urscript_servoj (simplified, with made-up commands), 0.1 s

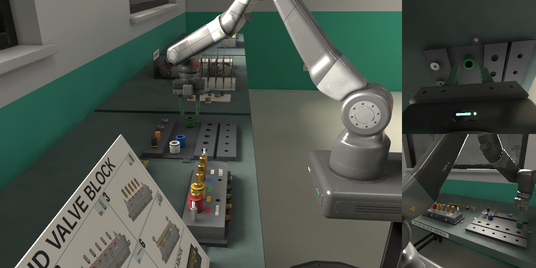R joints 24 50 69 0 60 -113, 572 -298 883, 0 0 -100, -100 1 0, 44. Torso joints 432. Base. Camera 413 902 1316, 9 -91 -40, -100 -9 -1
servoj([0.4162, 0.8724, 1.2100, -0.0021, 1.0553, -1.9780])
rq_move(154)
set_torso([0.432])
set_base([0.000, 0.000, 0.0000])

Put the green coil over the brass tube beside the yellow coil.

servoj([0.4157, 0.8775, 1.2098, -0.0020, 1.0505, -1.9777])
set_base([0.000, 0.000, 0.0002])
